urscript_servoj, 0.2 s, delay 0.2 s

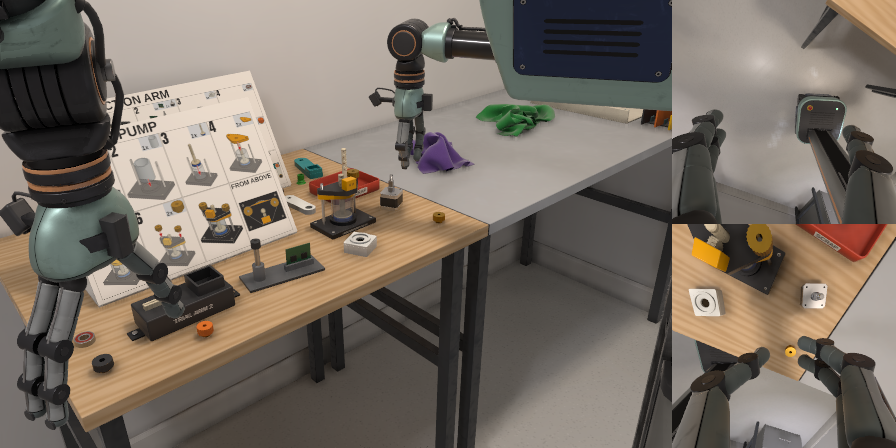R joints 0 45 94 45 -93 88, 420 -472 146, 0 -1 -100, 8 -100 1, 30, tips 0 -24 145, 12 23 146, -12 23 147. L joints -40 133 125 -85 34 -41, 376 356 265, 0 0 -100, 0 -100 0, 126, tips 0 75 145, 12 -74 147, -12 -74 147. Torso joints 862. Base. Camera 4 639 586, 42 -79 -45, -89 -45 -5
servoj([0.0013, 0.7903, 1.6425, 0.7861, -1.6168, 1.5426]) # right
rq_move(194) # right
set_thumb([0.000, -0.024, 0.145]) # right
set_index([0.012, 0.023, 0.146]) # right
set_middle([-0.012, 0.023, 0.147]) # right
servoj([-0.6982, 2.3203, 2.1897, -1.4766, 0.5972, -0.7177]) # left
rq_move(0) # left
set_thumb([0.000, 0.075, 0.145]) # left
set_index([0.012, -0.074, 0.147]) # left
set_middle([-0.012, -0.074, 0.147]) # left
set_torso([0.862])
set_base([0.000, 0.000, 0.0000])

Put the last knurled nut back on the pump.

servoj([-0.1878, 0.9089, 1.7015, 0.8905, -1.4606, 0.9896]) # right
set_thumb([0.000, -0.024, 0.146]) # right
servoj([-0.6991, 2.3221, 2.1886, -1.4749, 0.5960, -0.7186]) # left
set_base([0.000, 0.000, -0.0002])
